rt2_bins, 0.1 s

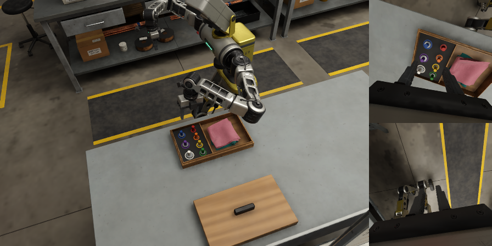R 339 -281 191, 0 1 -100, -6 -100 -1, 26. L 370 309 190, 16 3 -99, -99 2 -16, 58. Base. Camera 652 1148 1238, -18 -60 -78, -92 38 -8

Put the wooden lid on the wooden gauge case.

0 128 128 128 128 128 128 196 125 146 127 131 129 128 94 128 128 128
